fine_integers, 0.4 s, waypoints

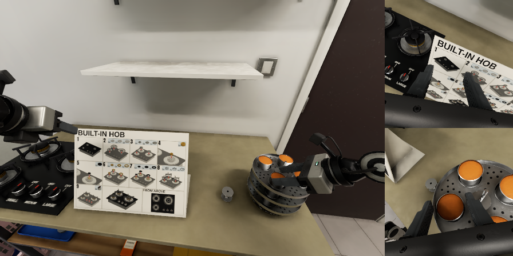R 390 -331 177, 56 43 -71, 61 -79 0, 57. L 507 303 326, 71 1 -71, 0 -100 -1, 53. Base. Camera 129 -13 540, 84 -12 -53, -14 -99 0
38998,-33098,17696,-25564,-8687,-10501,5678,50716,30254,32603,-28974,4,-11975,5296,0,0,0

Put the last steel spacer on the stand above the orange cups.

40593,-28994,20309,-26728,-7699,-9803,5979,50705,30266,32604,-28975,3,-11978,5296,-2,2,0
